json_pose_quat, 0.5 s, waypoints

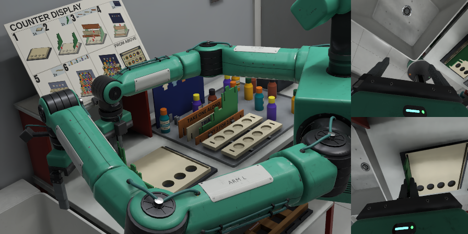R 683 8 142, -1 0 -100, -43 -90 0, 5. L 617 345 259, 0 0 -100, 0 -100 0, 110. Base. Camera 35 1181 939, 32 -83 -46, -94 -32 -8
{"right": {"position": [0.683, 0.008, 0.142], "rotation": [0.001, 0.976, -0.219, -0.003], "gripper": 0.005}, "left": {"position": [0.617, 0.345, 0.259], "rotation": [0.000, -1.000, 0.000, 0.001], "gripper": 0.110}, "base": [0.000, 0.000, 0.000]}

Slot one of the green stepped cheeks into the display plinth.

{"right": {"position": [0.687, 0.005, 0.138], "rotation": [0.002, 0.975, -0.221, -0.002], "gripper": 0.000}, "left": {"position": [0.617, 0.344, 0.259]}}
